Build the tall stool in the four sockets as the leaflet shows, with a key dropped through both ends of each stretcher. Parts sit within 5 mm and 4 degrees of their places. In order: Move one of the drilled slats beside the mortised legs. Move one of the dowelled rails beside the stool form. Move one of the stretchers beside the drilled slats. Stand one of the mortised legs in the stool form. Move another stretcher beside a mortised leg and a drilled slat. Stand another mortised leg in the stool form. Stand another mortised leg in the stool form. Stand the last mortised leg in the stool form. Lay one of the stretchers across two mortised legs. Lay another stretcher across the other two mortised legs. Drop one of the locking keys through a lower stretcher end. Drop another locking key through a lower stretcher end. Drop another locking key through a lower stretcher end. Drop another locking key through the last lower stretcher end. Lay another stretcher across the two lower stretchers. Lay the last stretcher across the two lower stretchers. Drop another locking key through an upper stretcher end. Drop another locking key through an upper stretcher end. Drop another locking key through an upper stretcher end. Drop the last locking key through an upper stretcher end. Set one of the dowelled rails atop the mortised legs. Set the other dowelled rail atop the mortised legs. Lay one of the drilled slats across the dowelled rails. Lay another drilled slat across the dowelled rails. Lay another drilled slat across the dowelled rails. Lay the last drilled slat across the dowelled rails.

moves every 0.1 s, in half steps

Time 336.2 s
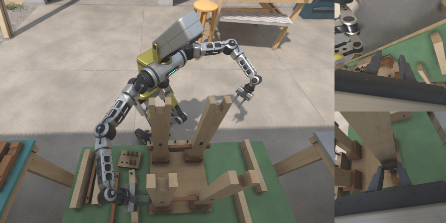C555 R485722275575567503504500400031e428681343 L632732428465591476570508429039e613659498

hold
R503504500
R504506501
R503506500
R503506500
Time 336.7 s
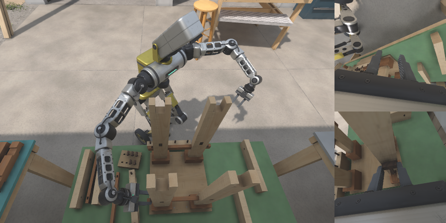C555 R486723275575567503504500400031e428681343 L632732428465591476570508429039e613659498

R503508500
R501512501
R500514500
R500512500
